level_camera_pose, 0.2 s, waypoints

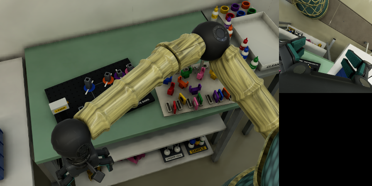R -159 796 283, 0 100 0, -88 0 -48, 112. Camera 1849, -1 81 58, 100 1 0
R460699321500600500412500452112

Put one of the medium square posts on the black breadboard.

R463699327500600500409500459072
